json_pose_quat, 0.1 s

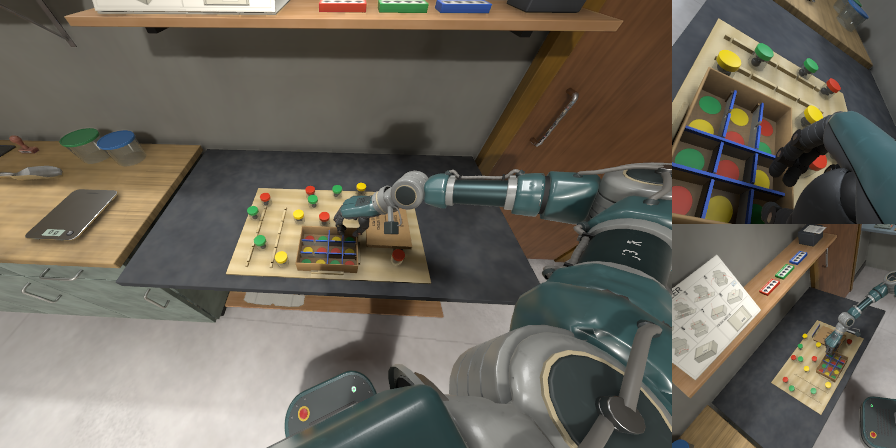R 465 -204 86, 5 11 -99, 63 77 11, 21, tips 15 29 124, 23 65 126, 7 65 125, -10 40 62, -22 39 58. Base. Head -21 52. Camera 123 -32 609, 57 -22 -79, -36 -93 0
{"arm": {"position": [0.465, -0.204, 0.086], "rotation": [0.006, 0.334, 0.941, 0.058], "gripper": 0.021, "thumb": [0.015, 0.029, 0.124], "index": [0.023, 0.065, 0.126], "middle": [0.007, 0.065, 0.125], "ring": [-0.010, 0.040, 0.062], "little": [-0.022, 0.039, 0.058]}, "base": [0.000, 0.000, 0.000], "head": [-0.367, 0.906]}

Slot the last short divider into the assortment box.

{"arm": {"position": [0.481, -0.228, 0.086], "rotation": [0.010, 0.415, 0.908, 0.049], "thumb": [0.015, 0.029, 0.125], "middle": [0.006, 0.065, 0.125], "ring": [-0.010, 0.040, 0.064], "little": [-0.021, 0.040, 0.058]}}
